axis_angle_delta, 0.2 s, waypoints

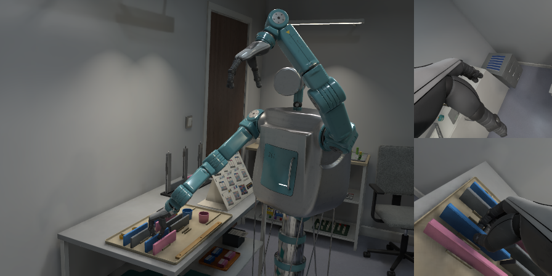R 586 -211 47, 1 0 -100, 49 -87 0, 4, tips 16 39 122, 22 58 124, 4 57 123. L 478 184 705, 0 0 -100, -100 0 0, 96, tips 15 12 123, 21 -106 124, 4 -106 125. Base. Camera 1225 1107 750, -54 -82 -18, -84 55 4

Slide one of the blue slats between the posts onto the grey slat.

right position: 0.0 0.0 1.1; rotation: -0.09 0.12 -0.99 0.1; gripper: 0.0; thumb: 0.2 1.4 -0.6; index: -0.1 -0.7 -0.3; middle: 0.1 -0.7 -0.4
left position: 0.0 0.0 0.0
